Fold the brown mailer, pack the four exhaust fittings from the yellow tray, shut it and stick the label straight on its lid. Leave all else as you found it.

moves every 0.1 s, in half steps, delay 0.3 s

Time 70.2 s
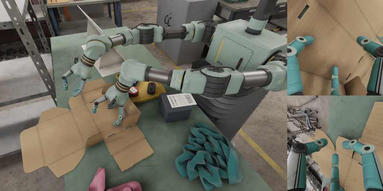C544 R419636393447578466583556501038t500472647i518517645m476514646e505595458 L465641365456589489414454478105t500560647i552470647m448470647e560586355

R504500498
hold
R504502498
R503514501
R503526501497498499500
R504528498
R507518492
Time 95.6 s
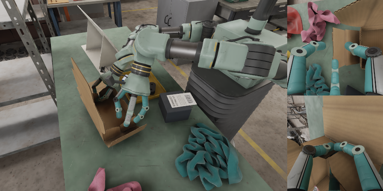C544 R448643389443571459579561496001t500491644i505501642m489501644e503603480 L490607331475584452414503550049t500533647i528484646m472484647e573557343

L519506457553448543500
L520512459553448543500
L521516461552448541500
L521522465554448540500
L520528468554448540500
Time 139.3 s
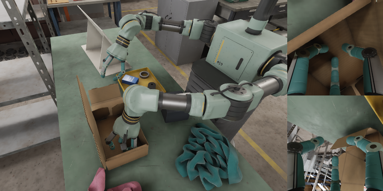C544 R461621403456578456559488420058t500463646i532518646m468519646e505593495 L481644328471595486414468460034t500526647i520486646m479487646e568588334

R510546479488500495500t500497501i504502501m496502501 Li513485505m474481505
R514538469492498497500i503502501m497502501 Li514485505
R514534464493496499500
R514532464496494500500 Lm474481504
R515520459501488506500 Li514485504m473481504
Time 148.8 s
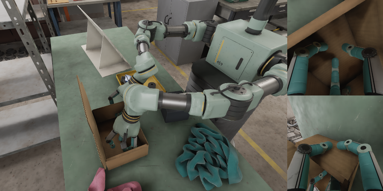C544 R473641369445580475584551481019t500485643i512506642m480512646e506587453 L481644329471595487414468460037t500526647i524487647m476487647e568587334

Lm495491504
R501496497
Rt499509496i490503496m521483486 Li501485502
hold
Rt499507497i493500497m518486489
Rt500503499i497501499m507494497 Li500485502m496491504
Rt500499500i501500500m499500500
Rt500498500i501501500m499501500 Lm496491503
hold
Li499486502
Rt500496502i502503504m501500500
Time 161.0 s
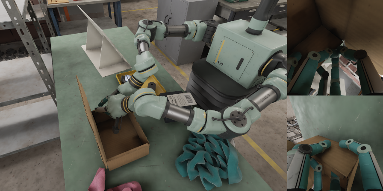C544 R473641369445580475584551481023t500481647i516510646m483510647e506587454 L459628360424555534439458433001t500513648i500500641m489493648e572606329

L549436487t500503500
L550446484i529481503
Rm503498499 Li484506498
Rm501499499 Li467516496
Rm501499500 L505494502i467516494
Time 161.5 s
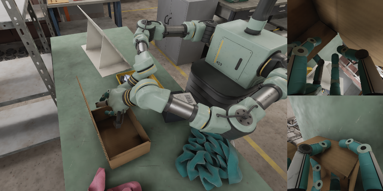C544 R472641369445580475584551481020t500481647i517509646m487507645e506587454 L463620360425557534438459433036t500514647i546477653m489494646e574601326

Ri499502501m500499500 Li480510495
Ri498502500m500499500
Rm500500499
Rt500505499i495499499m500501500 L501498502t500496500i495503499m503502500
Rt500506500i495498500m499501501 L493506508t500494497i492505496m506504497
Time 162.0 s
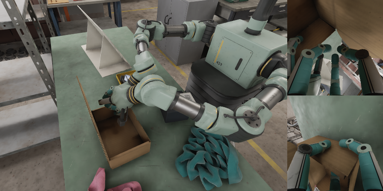C544 R472641369445580475584551481021t500481647i518509647m486508646e506587454 L466617359426557534438459433013t500514647i514492647m488493646e576598322

Rm499501501 L483516515t500497499i497502499m502501500
Rt500499500i495497500 L475522521t500494497i492504496m507504496
Ri494497499 L472526520t500489494i486508491m514508491
Ri494497499 L473528518t500499500i498501499m502501499
Ri493497499 L477532516
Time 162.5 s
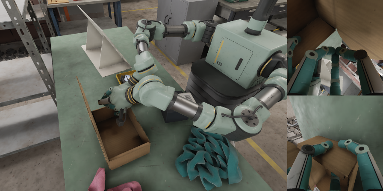C544 R472641369445580475584551481018t500485647i514508648m483510647e506587454 L463619361426557534438459433001t500509645i507496645m492496645e574599325

Ri493497499 L483536511t500502501i501499501m499499501
Ri493497499 L491540504t500499500i498501500m501500500
Rt500504498i493497496m507497497 L496542500i498501499m502501499
Rt500513494i482492488m518490491 L497546499
Rt500520489i473487479m527485483 L497544499t500500501i507497504m501499501
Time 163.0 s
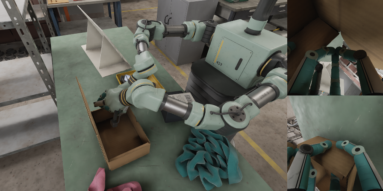C544 R472641369445580475584551481016t500483647i510504648m482510647e506587454 L458625363426557534438459433001t500509646i506496645m492496645e571602330

Rt500520488i472487477m525485481 Li511495506
Rt500518489 Li516493508
Li520490511
Ri475490479 Lt500497498i524488512
Li527486513
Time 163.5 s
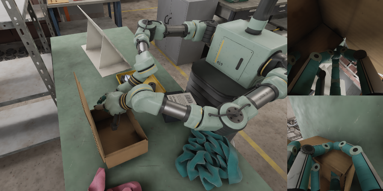C544 R472641370445580475584551481005t500489644i505499645m488507645e506587454 L458629363425557534438458433005t500512648i495502638m488493648e571605331

Lt500496498i530484514
Li533483515
Rt500515491i478491482m522488484 L502522499t500497499i536481515
Rt500506497i490498493m513493493 L504524494t500498499i539480515
Rt500496501i505507500m501500500 L506528490i542478515
Rt500492503i511510502m497502502 L508532489i544477515
Rt500492503i511511503m496502502 L507538492i546475515
Rt500493502i510510502m497502501 L505542493i547474515
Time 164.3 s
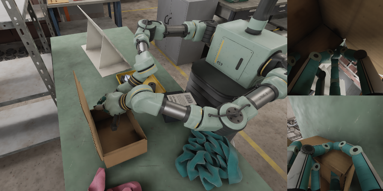C544 R472641370445580475584551481006t500489644i506500645m487507645e506587454 L458629362425556534438458433003t500512648i497502639m490493648e571605331

Rt500497500i504504501m498501500 L504544496i548473514
Rt500500499i501500500 Li550472514
Rt500502500i498498500m501500500 Li550472514
L503540501
Ri499499500
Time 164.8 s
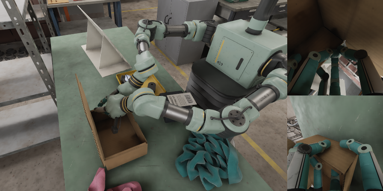C544 R473640369445580475584552481025t500480647i518511647m483510647e506587454 L459630360424555534439457433003t500513648i498502640m490493648e572607329

hold
hold
Li550471514
hold
R497500504
Li549471514
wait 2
L502520504
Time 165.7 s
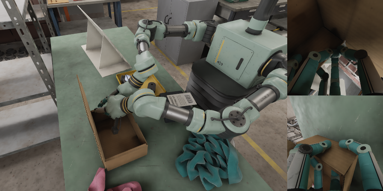C544 R473641369445580475584551481021t500482647i516509647m484510647e506587454 L459630360424555535439457433003t500513648i498502640m490493648e572607329

Rm500499500 L503500505
L502480508
Rm500499499 L508464507t500501499i550470511m498500499
L529448499
L553436489i537474505
L551446486i526479502
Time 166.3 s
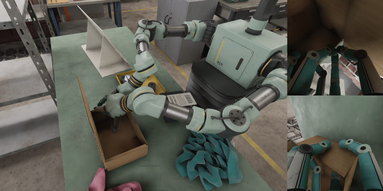C544 R472641369445580475584551481022t500482647i516509647m484510647e506587454 L459627360424556534439458433003t500512647i506498645m491494647e572605329

R504496500 L534456492i482509497
Li468519495
L505494502i469519494
Li483511495
Li492505497
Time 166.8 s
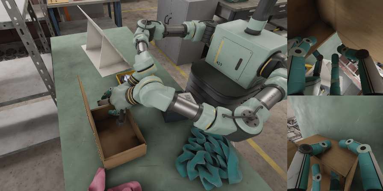C544 R472641370445580475584551481022t500481647i516509647m484509646e506587455 L465617359425557534438459433036t500514647i544473653m488493647e576598323

hold
L510498497497500499500t500504500i502499500m496498500
L539500479483508493500t500512500i510495500m489494500
L572502456466516486500t500513500i512494500m488493500
L598504436454524480500
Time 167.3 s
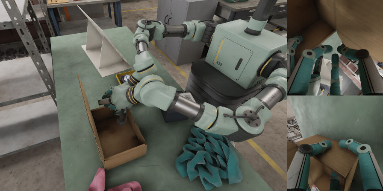C544 R472641370445580475584551481021t500481647i516509647m484509646e506587455 L465617359426557534438459433012t500514647i513492647m488493647e576598323

Rm500500501 L610506430448528477500i505497500
L612508429447526475500
L610510430447522470500
L606518430453508463500
Rt500505500i496498500m505498500 L598528431456494457500
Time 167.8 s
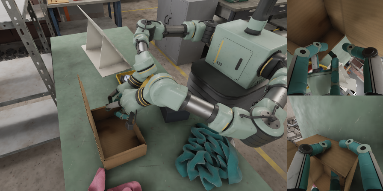C544 R472641370445580475584551481022t500481647i516509647m484509647e506587455 L481618348436572526426451454039t500527647i524486647m476486647e586588313

Rt500506500m505497500 L581544442464486460500
Rt500506500i495498500m506497500 L561558456472484467500
Rt500500499i495497500m501499499 L538572472485488478500
R503498501i495497500 L522576487492492488500
R508498503500498500500i494497499 L522558500497494495500
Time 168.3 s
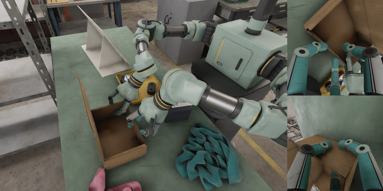C544 R472641370445580475584551481016t500485647i514508647m486508647e506587455 L500623335456589504414459470040t500528647i524486647m476486647e592578309

R516498505500494500500i494497499 L529530510499494498500
R523496506500492500500i493497499 L538508517500494500500
R526496507500492500500t500505498i492497496m508496496 L541498520500492500500
R525496505500492500500t500513494i482491488m519490489 L542498522500492500500
R523498506500492500500t500520489i474486478m529485480 L541498520500492500500
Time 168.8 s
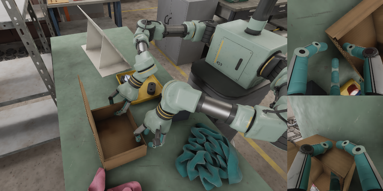C544 R473641370446580474584551482013t500485646i510505647m485507647e506587455 L506637331465593495412465466040t500528647i524486647m476486647e593581308

R523498506500492500500t500518488i473487477m530485478 L540498518500492500500
R523496506500492500500t500517489i475489479m530484478 L540498518500492500500
R518496505t500517490i475490480 L529496513
R511496504500496500500
hold
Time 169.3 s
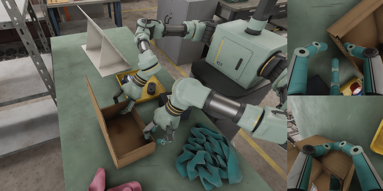C544 R478641371447580471585551487004t500490644i506500645m487506646e505587458 L514637335465593493415465462040t500528647i524486647m476486647e597581305

L504498503
hold
hold
Ri475491481m529483478
hold
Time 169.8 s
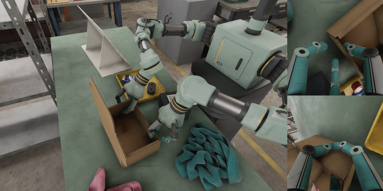C544 R480641371448580470585551489004t500491644i506500645m487507646e505586459 L518637337465593492416465460040t500528647i524486647m476486647e599580304

R504496503
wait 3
R501494502t500513493i481492487m522486485 L496486500
Rt500504498i493498496m508495496 L491476495
R499490503t500499500i501500500m499500500 L491476495
R500486504 L496484497
R499472503t500499500i501501500m500500499
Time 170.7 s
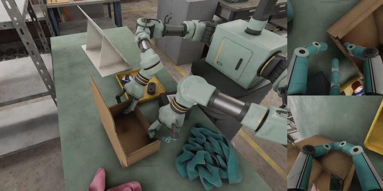C544 R480641371448580470585551489004t500490644i506500645m487506646e505586459 L517636336465593493416465460040t500528647i524486647m476486647e598580305

R499462503t500498499i502501499m499501499
R501466502t500494500i508506500m496503499
Rt500493502i512510501m495504500
R501490502t500493502
Ri505505502m500501501
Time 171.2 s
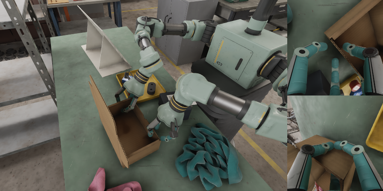C544 R479637371448580470585551489010t500488644i508501645m484509646e505583459 L516634336465593493415465460040t500528647i524486647m476486647e598579305

Rt500497501
hold
hold
hold
L499498503
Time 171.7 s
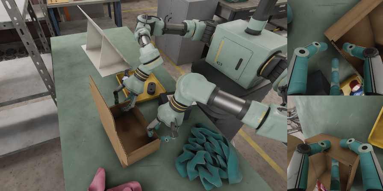C544 R479635371448580470585551489027t500479646i519510647m481511647e505583459 L516634336465593493416465460040t500528647i524486647m476486647e598579305

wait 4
R503496501 L503494501
R503488501e501490497 L503486501e495494503
R503474501e501478497 L503472501e495480503
R501458502e501462497 L501458502e495466503
R504444503e501454497 L501444502e495454503
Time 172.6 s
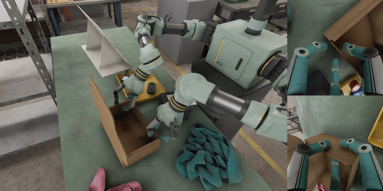C544 R479635371448580470585551489027t500479647i519510647m481511647e505583459 L516634336465593493415465460040t500528647i524486647m476486647e598578305

R502436504e501448497 L501436502e495448503
R502436504e501446497 L501434502e495444503
R501440502e501448497 L504440503e495446503
R501446502e500452496 L504446503e495450503
R503446501e500454496 L504448503e495452503
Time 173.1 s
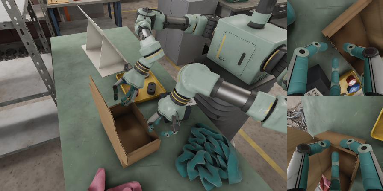C544 R479624371448580470585551489027t500479647i519510647m481511647e505572460 L516623336465593493416465460040t500528647i524486647m476486647e598569305

R503446501e500452496 L503446501e495452503
R503446501e500452496 L501446502e495452503
R503444501e500452496 L501444502e495450503
R501444502e501450497 L501444502e495450503
R501446502e501454497 L503446501e495452503
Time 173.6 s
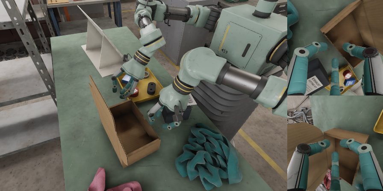C544 R479613371448580470585551489027t500479647i519510647m481511647e505561459 L516612336465593493416465460040t500528647i524486647m476486647e598558305

R502450504e501456497 L503450501e495456503
R504452503e498460496 L503454501e495460503
R503450501e498456496 L503450501e495456503
R503444501e500452496 L501446502e495450503
R501446502e500452496 L501446502e495450503
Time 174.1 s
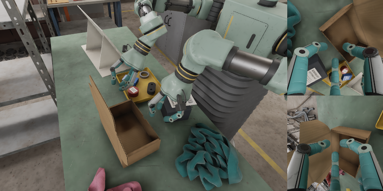C544 R479604371448580470585551489027t500479647i519510647m481511647e505553460 L516603336465593493416465460040t500528647i524486647m476486647e598549305

R502448504e500454496 L502446504e495452503
R502454504e498458496 L504452503e494456501
R501462502e498464496 L504462503e494464501
R503476501 L503476501
hold
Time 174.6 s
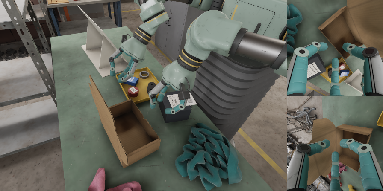C544 R479594371448580470585551489027t500479647i519510647m481511647e505543460 L516592336465593493416465460040t500528647i524486647m476486647e598539305

hold
hold
hold
hold
hold
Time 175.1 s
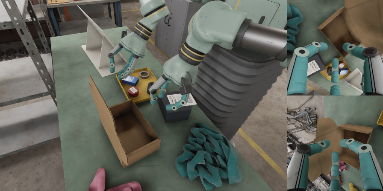C544 R479591371448580470585551489027t500479647i519510647m481511647e505538459 L516589336465593493415465460040t500528647i524486647m476486647e598534305

B500500503
B500500515
B500500533
B499500550
B499500560
B499501562
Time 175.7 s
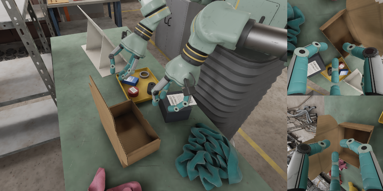C544 R482590365450580467586551493027t500479647i519510647m481511647e504538454 L520589332465593491417465456040t500528647i524486647m476486647e603534304

B500501556
B500500543
B500500525
hold
hold
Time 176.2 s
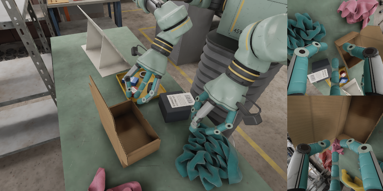C544 R499590337457580459585551510027t500479647i519510647m481511647e503537429 L543589311467593485428465441040t500528647i524486647m476486647e630534301

hold
hold
L503498501
hold
hold
